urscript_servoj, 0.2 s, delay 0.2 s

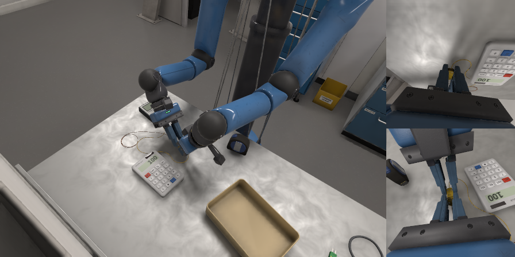R joints 17 -1 109 45 -93 113, 497 -181 39, 39 62 -69, 85 -53 0, 15. L joints -30 36 65 25 -100 -87, 517 -149 36, -22 -36 -91, 85 -52 0, 15. Torso joints 674. Base. Camera 977 -9 688, -64 -17 -75, -33 94 7
servoj([0.3005, -0.0090, 1.9092, 0.7812, -1.6175, 1.9783]) # right
rq_move(215) # right
servoj([-0.5306, 0.6284, 1.1286, 0.4400, -1.7445, -1.5137]) # left
rq_move(214) # left
set_torso([0.674])
set_base([0.000, 0.000, 0.0000])

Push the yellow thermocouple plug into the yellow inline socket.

servoj([0.3040, -0.0117, 1.9014, 0.7971, -1.6080, 1.9680]) # right
rq_move(255) # right
servoj([-0.5373, 0.6273, 1.1239, 0.4532, -1.7372, -1.5126]) # left
rq_move(254) # left
set_base([0.000, 0.000, -0.0002])
